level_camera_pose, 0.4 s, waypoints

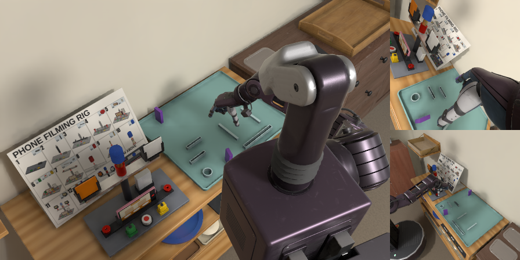R 83 919 835, 0 100 0, -90 0 43, 55, tips 13 -7 104, 13 85 105, 6 36 63, -8 34 55, -18 33 50. Base. Camera 1184, -1 76 65, 100 1 0
R521730459500600500410500543055t500500500i500500500m500500500r500500500l500500500 B500500500

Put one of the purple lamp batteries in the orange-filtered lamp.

R524742460500600500422500563035t500514500i500486500
